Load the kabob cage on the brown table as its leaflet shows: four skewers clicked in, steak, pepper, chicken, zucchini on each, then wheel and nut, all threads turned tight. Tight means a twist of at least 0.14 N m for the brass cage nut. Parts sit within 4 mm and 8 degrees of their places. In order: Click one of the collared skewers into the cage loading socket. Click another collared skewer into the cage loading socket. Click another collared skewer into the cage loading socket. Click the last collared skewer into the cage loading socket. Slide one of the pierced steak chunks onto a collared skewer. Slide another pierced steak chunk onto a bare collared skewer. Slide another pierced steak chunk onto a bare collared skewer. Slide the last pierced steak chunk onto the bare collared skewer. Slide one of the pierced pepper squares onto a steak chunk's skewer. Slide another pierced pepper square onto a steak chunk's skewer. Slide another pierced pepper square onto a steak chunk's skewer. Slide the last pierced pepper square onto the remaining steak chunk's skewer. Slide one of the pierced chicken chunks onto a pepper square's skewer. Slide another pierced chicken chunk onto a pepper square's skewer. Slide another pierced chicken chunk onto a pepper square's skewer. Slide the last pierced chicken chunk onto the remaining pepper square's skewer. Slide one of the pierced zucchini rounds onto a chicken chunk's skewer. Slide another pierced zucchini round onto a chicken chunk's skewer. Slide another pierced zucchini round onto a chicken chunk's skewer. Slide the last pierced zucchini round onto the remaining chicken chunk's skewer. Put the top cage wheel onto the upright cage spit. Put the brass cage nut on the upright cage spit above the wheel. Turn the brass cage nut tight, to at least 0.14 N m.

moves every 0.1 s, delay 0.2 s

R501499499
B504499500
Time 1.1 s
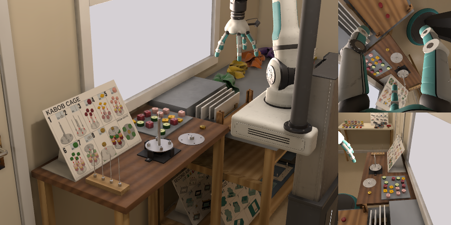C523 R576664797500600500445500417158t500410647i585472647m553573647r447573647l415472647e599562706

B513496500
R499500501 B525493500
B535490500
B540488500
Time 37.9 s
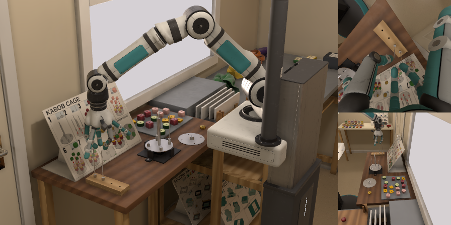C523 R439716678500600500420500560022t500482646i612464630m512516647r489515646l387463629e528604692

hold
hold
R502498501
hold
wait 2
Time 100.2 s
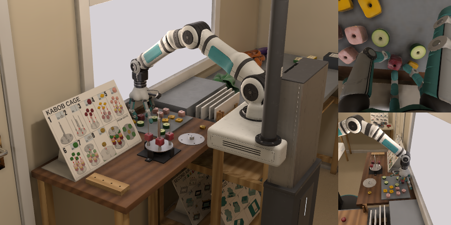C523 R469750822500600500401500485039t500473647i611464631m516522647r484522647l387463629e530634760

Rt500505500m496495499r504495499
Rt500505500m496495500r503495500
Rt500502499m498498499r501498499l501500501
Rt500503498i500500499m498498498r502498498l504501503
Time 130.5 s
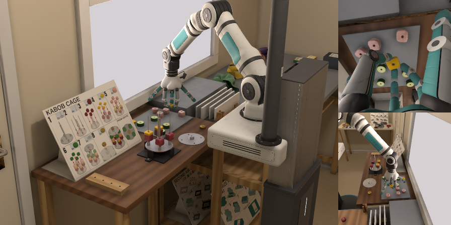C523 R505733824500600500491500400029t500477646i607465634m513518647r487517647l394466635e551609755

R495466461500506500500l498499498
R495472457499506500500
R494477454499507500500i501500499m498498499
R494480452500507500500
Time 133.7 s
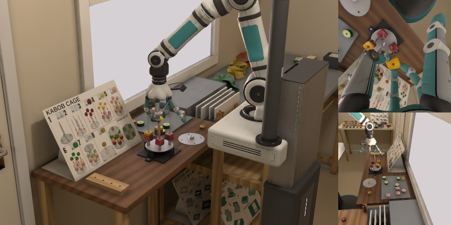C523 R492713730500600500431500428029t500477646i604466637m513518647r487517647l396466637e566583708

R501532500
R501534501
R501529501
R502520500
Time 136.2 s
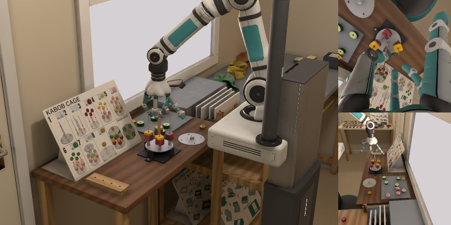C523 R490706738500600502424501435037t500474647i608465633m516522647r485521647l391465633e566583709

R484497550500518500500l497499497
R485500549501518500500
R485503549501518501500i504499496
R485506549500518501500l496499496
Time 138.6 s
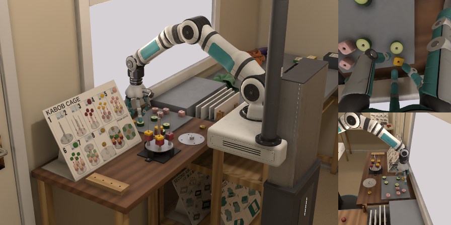C523 R464745814500600500400500508036t500474647i610465632m516521647r485521647l389465631e529631756

R500510503501497500500
R501508501500498500500
R505504502500497501500
R509502504500497501500m500501500
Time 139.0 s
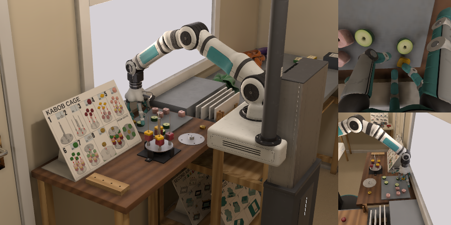C523 R464751817501600500400501500036t500474647i610465632m516521647r485521647l389465631e528636758

R511501506500497500500
R511501506500496499500
R511501506501496499500
R510500505501497500500
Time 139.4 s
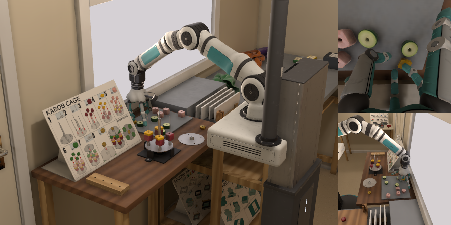C523 R467751819500600499400500495036t500474647i610465632m516521646r485521647l389465631e529635759

R507494503500498500500
R502488499
R495486495500502500500
R491487491500503500500
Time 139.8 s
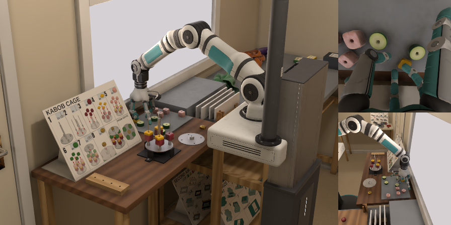C523 R470750821500600500400500491037t500474647i610465632m516522647r485521647l389465631e531633759

R490490490500503500500
R492493491500503500500
R496496495
hold
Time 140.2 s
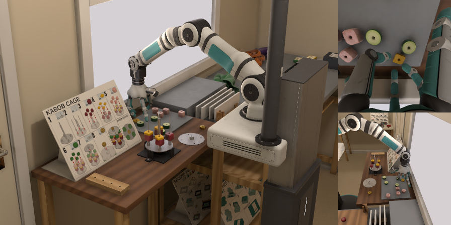C523 R466745817500600500400500495037t500474647i610465632m516522647r485521647l389465631e530631756

hold
hold
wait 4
R501499500500504500500t500496500m502502500r498503500
R500500500500508500500m502503500
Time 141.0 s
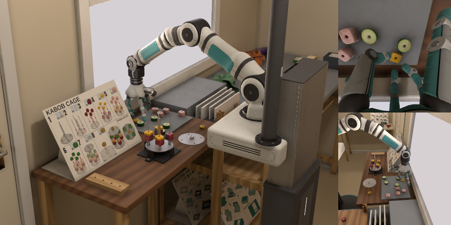C523 R465745817500600500400500496037t500474647i610465632m516522647r485521647l389465631e529631756

R499501499500512500500r498503500
R498503498500513500500
R499509499500510500500
R500514499500505500500
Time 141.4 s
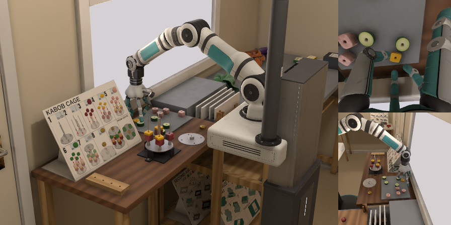C523 R464745817500600500401500512044t500470647i610465632m518524647r482524647l389465631e529632756

R500517500500502500500
R501516500
R501509500
hold
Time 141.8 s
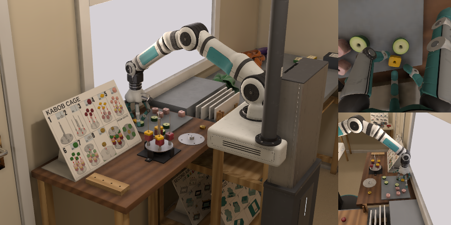C523 R464753817500600500401500517044t500470647i610465632m518524647r482524647l389465631e527636758

R501499499
hold
Rt500502500i503499497m499498500r501499500l498499498
Rt500505500m497496500r503496500
Rt500505500m497496500
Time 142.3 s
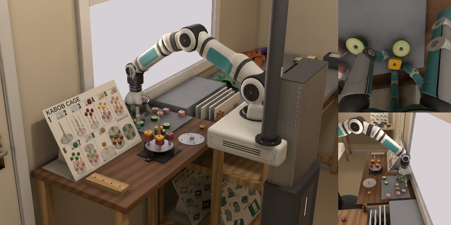C523 R464753816500600500401500517044t500470647i610465632m518524647r482524647l389464631e527636758

Rt500505500m497496500r503496500
Rt500505500m497496500r503496500l498499498
Rt500505500m497496500r503496500
Rt500500499m498498500r500500499
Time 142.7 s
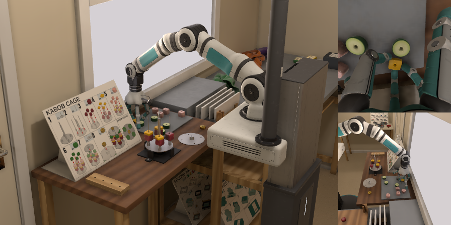C523 R464753817500600500401500517033t500476647i611464631m514520647r486520647l389464631e527636758

Rt500503498i501499499m498497498r502497498l500500499
R501498500t500504498i499500500m498498498l502501502
R501486500i499500501r502498499l503501503
R502471499i498501502m499498499
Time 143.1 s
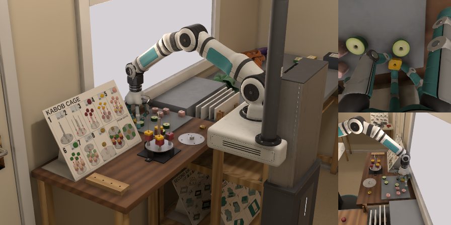C523 R464753816500600500401500517031t500477647i610464632m514519647r486519647l390464632e527636758

R508459494i495501504l501500501
R515455488500499500500i498501502
R523458480500497500500
R529464472500497500500i499500500m498498499
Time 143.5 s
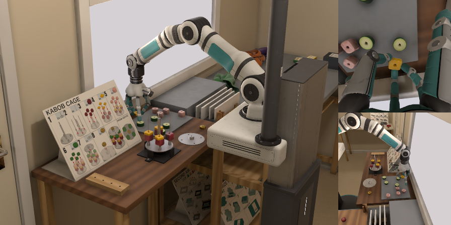C523 R467738814500600500401500516031t500477647i607465635m514519647r486519647l391465633e532624753

R532470466500497500500i500499500
R532474463500496499500i499500500r501497499
R532476461499496499500i498501501
R530478459499496499500i500501500
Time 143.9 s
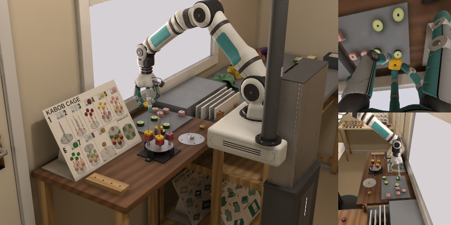C523 R480724800500600501401499511031t500477647i608465634m514519647r486519647l392465633e543604742

R528480457499496500500
R526482455499496500500
R523483453499496499500
R521484452499495499500
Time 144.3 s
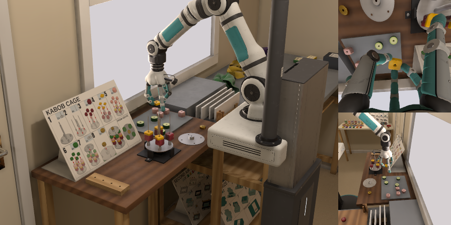C523 R492715781499600500400499505031t500477647i604467637m514519647r486519647l392465633e555591729

R518485451499495499500
R516485450500496500500
R513487450500496500500
R510489452499496500500
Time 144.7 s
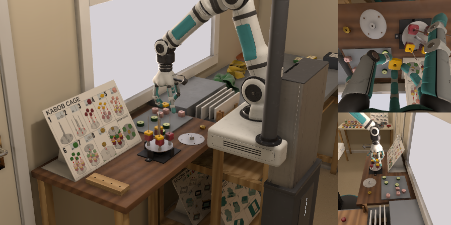C523 R500709760500600501400500498031t500477647i605467637m514519647r486519647l392465633e567584715

R506492463
R504494476499498499500
R502497489
hold
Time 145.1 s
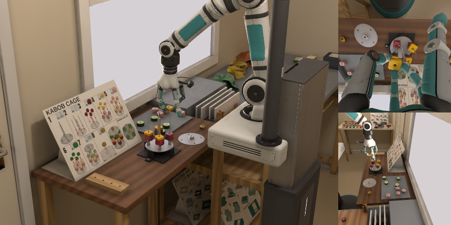C523 R503705743500600501400500493031t500477647i605467637m514519647r486519647l392465633e576581707

hold
hold
hold
Rm499497499r503498499
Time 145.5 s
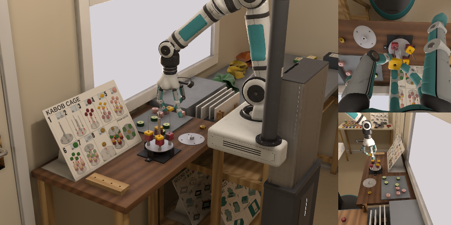C523 R503705743500600500400500493031t500477647i605467637m514519647r486519647l392465633e576581707

R501503500499501500500
R503509500499502500500
R503513501500502501500
R503514501
R502516500
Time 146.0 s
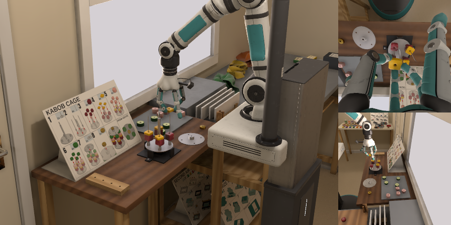C523 R503708742500600500400500495031t500477647i605467637m514519647r487520647l392465633e574582708

R501520500
R501528500
R501536501
R501537501m497498499r501497499
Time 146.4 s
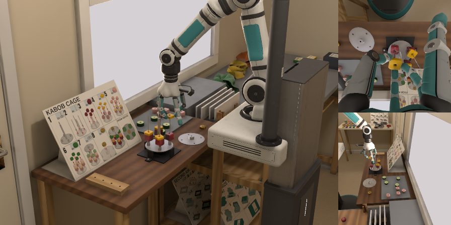C523 R503716743500600500400500495031t500477647i605467637m514519647r487520647l392465633e568583711

R501530500
R502518500
R502507500
hold
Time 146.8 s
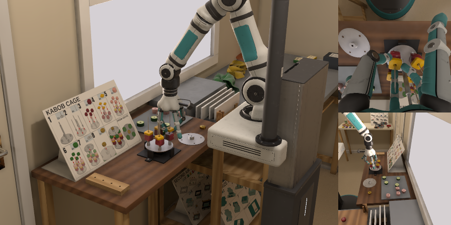C523 R503731743500600500400500495031t500477647i605467637m514519647r486519647l392465633e558587716

hold
hold
hold
R502499500500500501500t500501499i502499499m499499499r501499499
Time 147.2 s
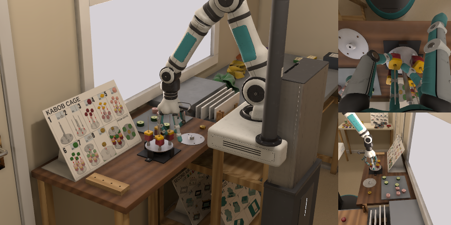C523 R503732743500600500400500495031t500477647i605467637m514519647r486519647l392465633e557587716

R502499500500500502500t500499500i501500500m500499500r500499500
Rm500501500r500501500
Rm501501500r499501500
Rt500499500m501501500r499501500
R501497501m501501500r499501500
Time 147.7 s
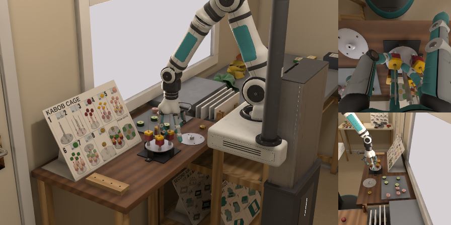C523 R504732742498600500400498495033t500476647i605467636m514520647r485520647l392465633e558587716

R501485500t500496500m502503500r498503500
R501471500i504498496r499502500l498499498
R502461500i505498496l497499497
R502458503i507497494l496499497
